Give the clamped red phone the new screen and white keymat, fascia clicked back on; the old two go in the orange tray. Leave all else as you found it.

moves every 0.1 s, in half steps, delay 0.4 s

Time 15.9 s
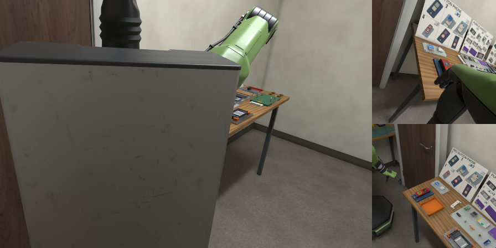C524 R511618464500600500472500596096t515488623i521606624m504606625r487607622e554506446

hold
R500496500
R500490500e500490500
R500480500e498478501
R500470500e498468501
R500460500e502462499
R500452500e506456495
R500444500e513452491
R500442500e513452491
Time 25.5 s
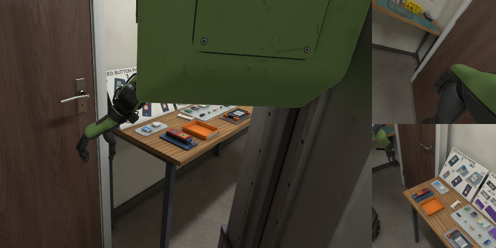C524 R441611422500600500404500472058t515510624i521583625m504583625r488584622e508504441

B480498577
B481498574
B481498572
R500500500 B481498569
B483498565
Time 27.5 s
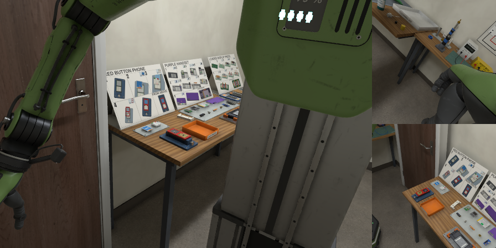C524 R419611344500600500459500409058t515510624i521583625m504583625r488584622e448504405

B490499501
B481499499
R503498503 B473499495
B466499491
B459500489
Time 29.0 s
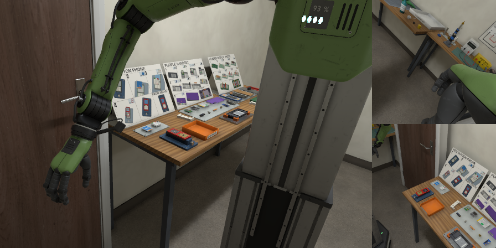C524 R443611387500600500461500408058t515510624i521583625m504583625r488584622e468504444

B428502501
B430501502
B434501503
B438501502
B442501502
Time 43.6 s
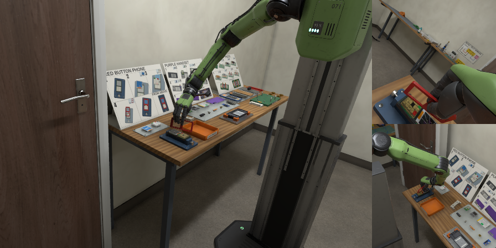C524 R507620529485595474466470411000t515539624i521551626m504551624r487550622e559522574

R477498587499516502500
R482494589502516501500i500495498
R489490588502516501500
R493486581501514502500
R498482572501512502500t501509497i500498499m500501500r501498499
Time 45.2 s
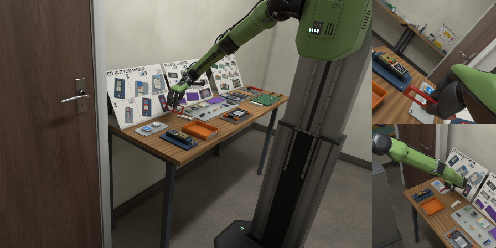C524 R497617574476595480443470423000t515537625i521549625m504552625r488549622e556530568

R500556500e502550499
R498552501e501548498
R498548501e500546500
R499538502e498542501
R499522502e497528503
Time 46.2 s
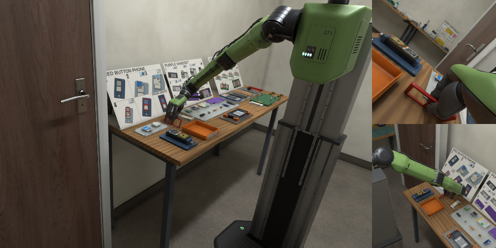C524 R496636574477595480444470423000t515538624i521551626m504552625r488549622e556549568

Rt500504499i500498499r500499500
Rt500499500i500501500r500501500
R502502501t500499500i500502500m500502500r500502500
R504502501502500501500t500498500i500505501m500504500r500503500
R503502503t500498499i500509502m500505500r500504500
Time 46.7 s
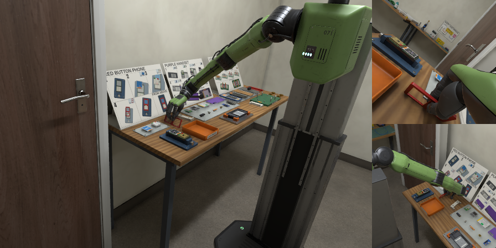C524 R497636574477595480444470423000t515538624i521551626m504552625r488549622e556549568

R503502505t500492499i500516501m500509500r500509499
R505504504502500501500t500484499i500522500m500516500r500519500
R505504504t500480500i500522499m500520501r500520500
R505502504t500487500i500516498
R503502505502500499500i500508499r500511500
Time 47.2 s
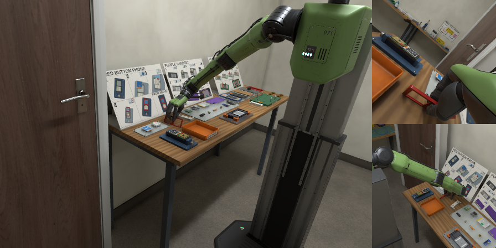C524 R497636574476595481444470423005t515534624i521553626m504557625r487553622e557549568

R503504505m500503500r500506500
R503504505502500501500
R503502503
R503502503502502501500
R505502504
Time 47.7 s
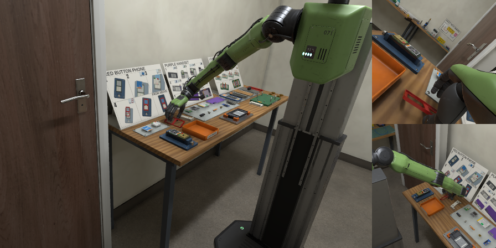C524 R498637575477596483443472422047t515515624i521578625m504577626r487577621e557549568

R505502504
R505502504502500501500
R503502503
R502500501502500501500
R500500500
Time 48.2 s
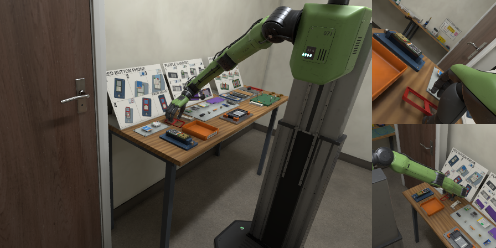C524 R499638577476596483443472423048t515515624i521578625m504578625r487579621e557550568

hold
hold
R501494498e502492501
R501482498e502480501
R502466499e500466500
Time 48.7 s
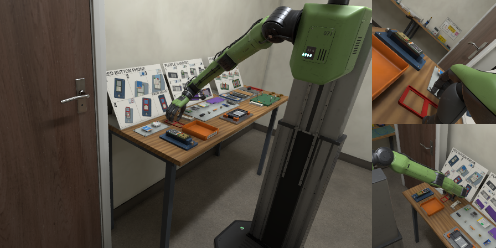C524 R499638577476596484443473422048t515515624i521578625m504578625r487579621e558550569

R502456501e500458500
R502456501e500456500
R501468498e500466500
R501486498e500484500
hold
hold
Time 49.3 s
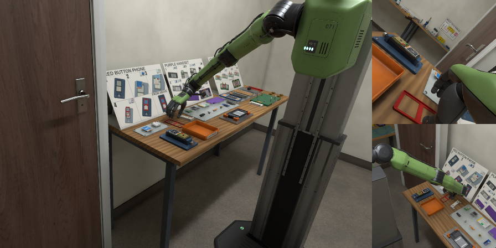C524 R499632577476596485443473422048t515515624i521578625m504578625r487579621e558544568

hold
hold
hold
Rt500497501i499505501m500494497r500498500
Rt500488502i498514502m501481487r500485494
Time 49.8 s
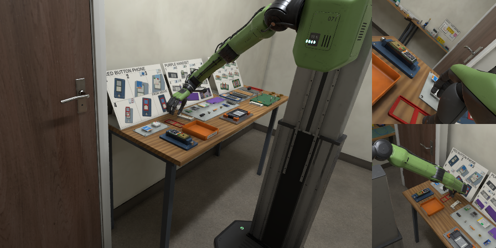C524 R500628577476596485443473422048t515515624i521578625m504578625r487579621e558539568

Rt500479501i496522500m502469469r502465474
Rt500477498i495521497m502472456r502464455
Rm502485464r503480457
Rr501494473
Rm500500493r500500488
Rr500500494
hold
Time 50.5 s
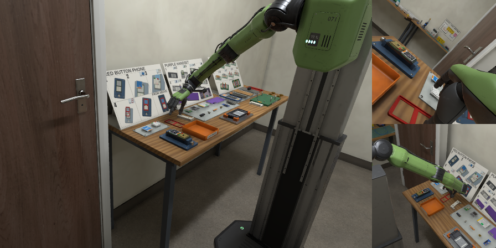C524 R500628577476596485443473422063t515496625i517601626m505547595r489545596e558539568

R499502498t500510501i500493500
R497506489501500498500t500515501i500488501
R493510475501500496500t500514499i500488500
R487516459504500495500t500510494i500489491
R484520441504502493500t500511488i500489485
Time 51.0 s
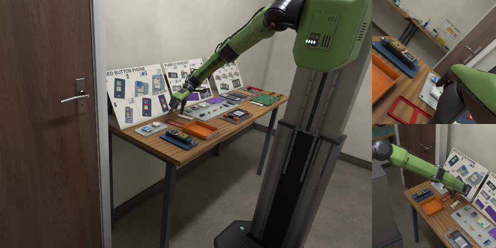C524 R499628577476596485443473422070t515488623i515602625m506544574r490540567e558539568

R485520429505502491500t501511484i501490483
R488514421507500492500t501510488i501492490
R495508419507500492500t501505493i501497496
R501504419507500492500t500503497i500497499
R507500421505502491500t500502499
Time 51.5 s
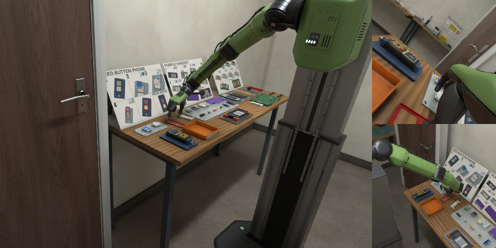C524 R497632569480597487442477422040t515508619i515583618m506544574r490540566e558537570

R514494423505502491500t500505499i501496499m500500499r500500498
R521490423505500491500t500501500i500499500m501500500r500500499
R528488425505500489500m500500501r500500501
R534486427505500489500m500500501r500500501
R537482432505500491500
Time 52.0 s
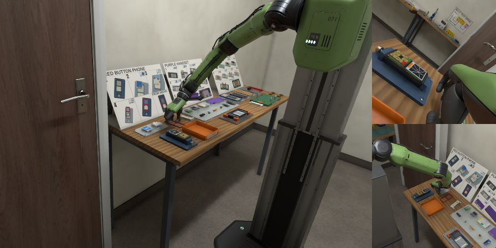C524 R497634548488599492440486421026t516518606i516575607m506544574r490540566e557531573

R538480440505500491500
R535482452504500493500
R526488468504500495500
R516492482501500496500
hold
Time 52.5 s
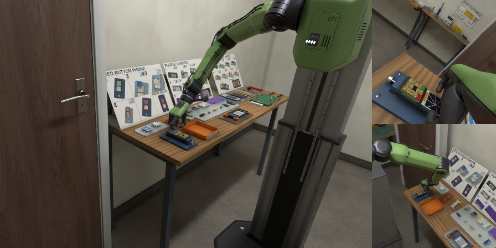C524 R505631529496600498439496421024t516519606i516574607m506544575r490540566e554525575

hold
R500500500
hold
R501502498
R500514500e498514499
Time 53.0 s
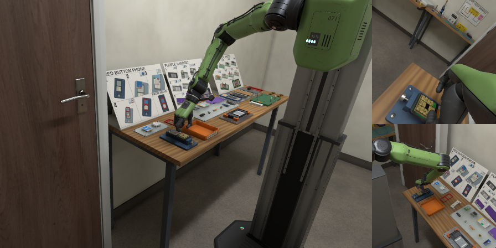C524 R511628522500600500438500421024t516519606i516574607m506544575r490540566e552521575

R500530500e498530499
R500540500e498540499
R499536498e498536499
R498520499e498520499
hold
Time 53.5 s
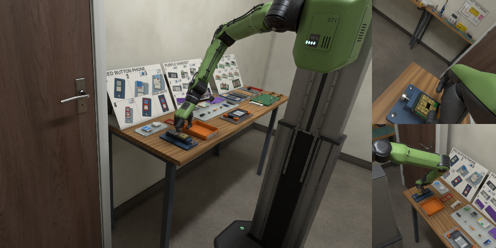C524 R511630522500600500438500421024t516519606i516574607m506544575r490540566e552522575

hold
hold
hold
Rt501504500i501495500
hold
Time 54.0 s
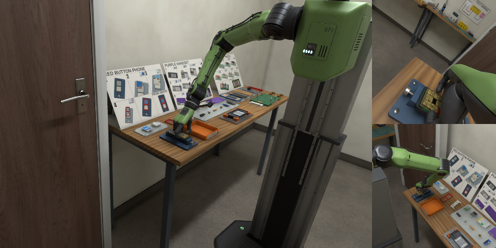C524 R511636522500600500438500421024t516519606i516574607m506544575r490540566e552529575

hold
Rt500498500i500499500
Rt500501499i500497499m500500499r500500499
Rt500505499i501494498m500500497r500500497
Rt500508498i501493497
Rm500500497r500500497
Rt500508498i501491497m500500497r500500497
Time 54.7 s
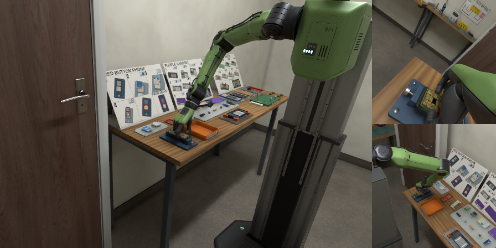C524 R511636522500600500438500421021t517521607i517570608m506544575r490540566e552529575

Rm500500497
Rm500500497r500500497
R501498498m500500497r500501497
R501488498e502488501
R500472500m500500497r500501497e502472501
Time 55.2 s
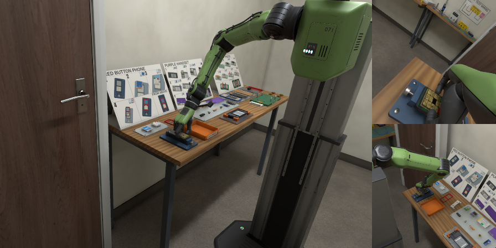C524 R511636522500600500438500421021t517521607i517570608m506544570r490540562e552529575

R502458501t501508497i502492497m500500497e500458500
R502454501i501492497r500501498e502456501
R502464501m500501498e502464501
R500482500t500508497r500501499e502482501
R500496500m500501499
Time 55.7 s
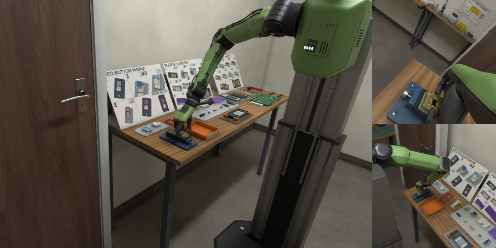C524 R511632522500600500438500421019t516522607i517568607m506544566r490541557e552526575

hold
hold
hold
R506504508500498500500
R511510520500496500500
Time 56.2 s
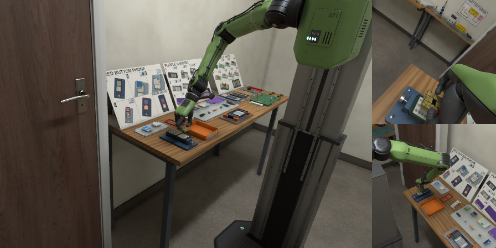C524 R511626522500600500438500421019t517523607i517569608m506545563r490543556e552519575

R521520542500492500500
R531526559500488500500
R539526574500484500500
R541522579500482500500
R544516584500482500500
R543510581500482500500
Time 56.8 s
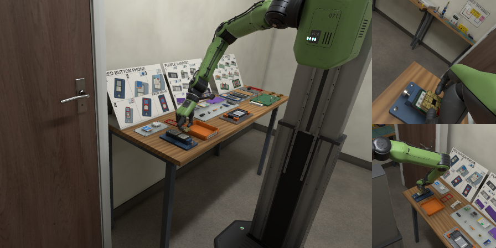C524 R513628526500600500441500419019t517523607i517569608m506545563r490543556e554520576

R540502576502484501500
R535498566502486501500
R525496549500490500500
R516496530500494500500
R508498515
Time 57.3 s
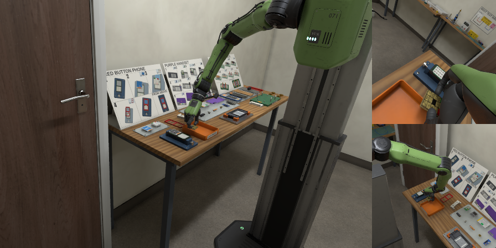C524 R523634547500600500454500411019t517523607i517569608m506545563r490543556e561520579

hold
hold
hold
R501504498
R501516498t499508497i502491496e500516500
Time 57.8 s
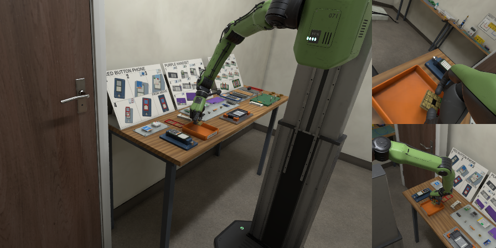C524 R529633559500600500462500408019t517523607i517569608m506545563r490543556e563519580

R500534500e500534500
R500546500e500546500
R498546499e498546499
R498534499e498536499
R500518500e498518499
hold
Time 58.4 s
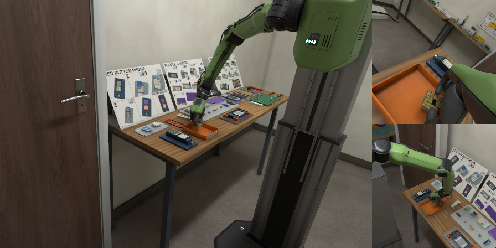C524 R529637558500600500461500408019t517523607i517569608m506545563r490543556e564522580

hold
hold
R500500500
Rt500506498i501493498
Rt500502499i500497499
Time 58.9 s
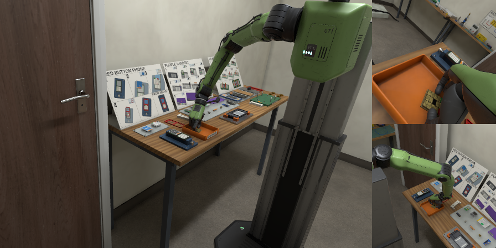C524 R529644559500600500461500408019t517523607i518569608m506545563r490543556e563530580

Rt500499500i500501500
Rt500498500i500502500
Rt500496500i500504500
Ri499505500m500499502r500499502
Rm500499505r500499505
Rm500498507r500499506
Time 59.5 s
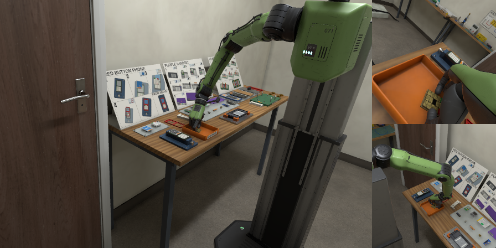C524 R529644559500600500461500408020t517522607i518569608m506545563r490543556e563530580

Rt500500499m500499507r500499506
Rm500500506r500499505
Rr500499504
hold
Rm500500501
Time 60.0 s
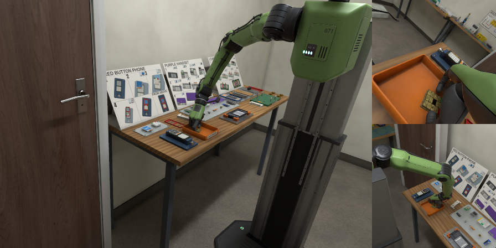C524 R529644559500600500461500408025t517519607i517574608m506543569r490541561e563530580

R500498500
R500490500e500490500
R500474500e500474500
R501460498e500460500
R502456499e500456500
R502464499e500464500
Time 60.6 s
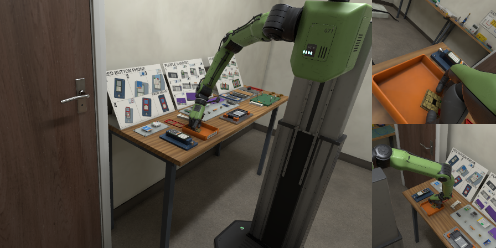C524 R529644559500600500461500408025t517519606i517574608m506543574r490540566e563530580

R500480500
hold
hold
R500500500
hold
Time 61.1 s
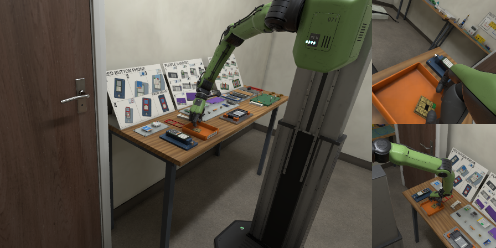C524 R529635558500600500461500408025t517519606i517574608m506543574r490540566e563521580

hold
R495500494
R487500486500504500500
R471498471500508500500
R457498456500512500500
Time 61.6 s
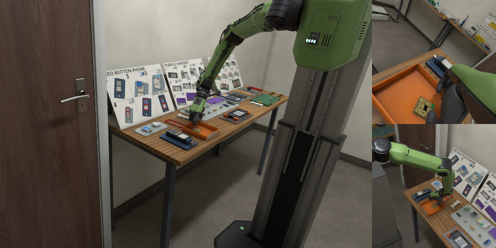C524 R529635559500600500462500408025t517519606i517574608m506543574r490540566e563520580

R444494444500516500500
R438490436500518500500
R434482435500518500500
R436478435499518502500
R439474438499516502500
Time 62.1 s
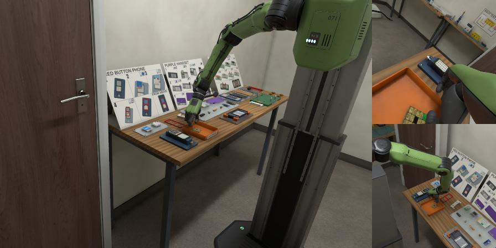C524 R522634551500600500455500410025t517519606i517574608m506543574r490540566e561521579

R445472444500514500500
R459478457500510500500
R474486474500508500500
R487492488
hold
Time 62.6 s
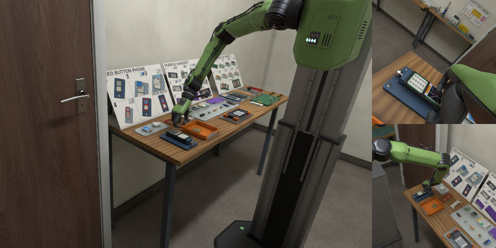C524 R506629535500600500442500419025t517519606i517574608m506543574r490540566e552520575

hold
hold
R501504498
R501514498e502516501
R500530500e502532501
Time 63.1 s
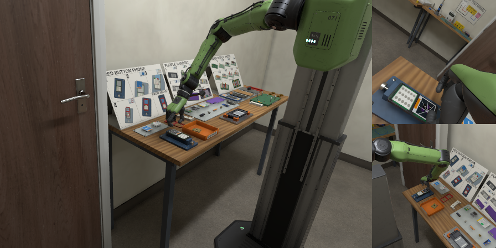C524 R501626530501600500438500421025t517519606i517574608m506543574r490540566e546517574

R500542500e504544501
R500544500e500546500
R498534499e500534500
R500516500
hold
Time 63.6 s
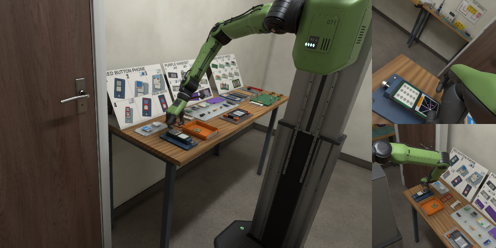C524 R501630530500600500438500421025t517519606i517574608m506543574r490540566e547521574

hold
Rt500504500i500495500
hold
Ri500495500
Rt500501500i500499500
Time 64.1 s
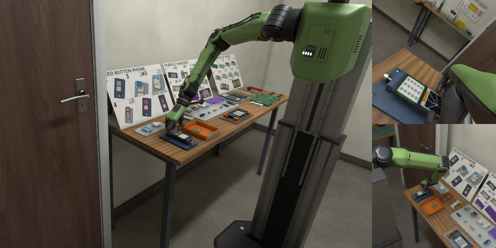C524 R501636530500600500438500421025t517519606i517574608m506543574r490540566e547528574

Rt500504499i501493498m500500499r500500499
Rt501512497i502487495m500500497r500500497
Rt501517494i503482491
Rm500500497r500500497
Rt502519493i504480491m500500497r500500497
Rm500500497
Rm500500497r500500497
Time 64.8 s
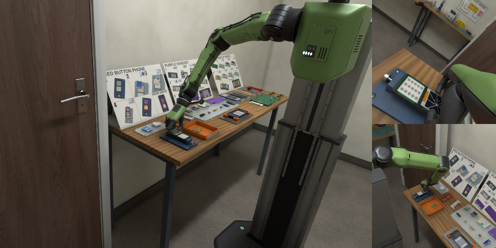C524 R501636530500600500438500421021t517521607i517571608m506543572r490540564e547528574

Rm500500497r500501497
hold
Rm500500497r500501498
R502500499
R502498499
